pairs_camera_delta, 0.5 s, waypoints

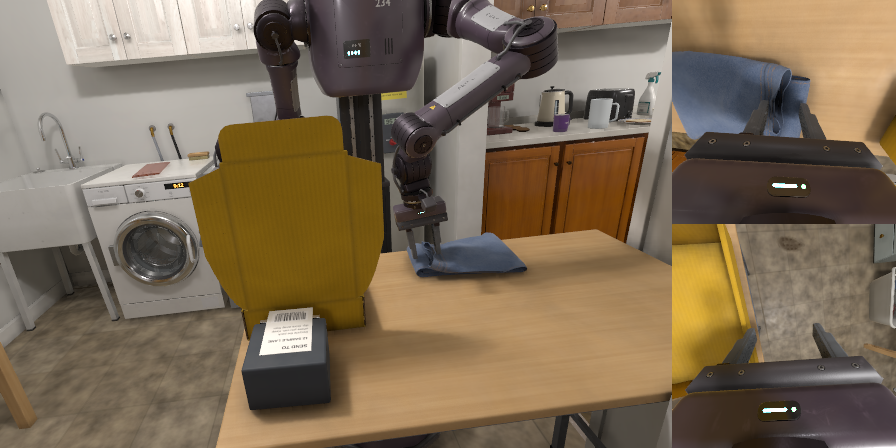R -245 44 825, -13 99 4, -99 -12 -6, 81. L 212 63 885, 23 91 35, -97 21 8, 44. Base. Camera 436, -8 -93 -35

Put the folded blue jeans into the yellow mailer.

R: position x=+0 y=+0 z=+0 | L: position x=-27 y=+3 z=+2 | base forward=+0 left=+0 turn_left=+0.0
